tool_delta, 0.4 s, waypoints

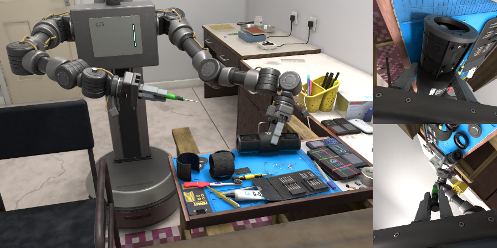R -83 381 936, 97 23 0, -19 84 51, 16. L 270 568 966, -36 79 -50, 2 -53 -85, 69. Camera 611, -1 46 89, 100 3 0

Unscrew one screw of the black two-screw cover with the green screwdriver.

R496494498500500500484 L498503496500500500481
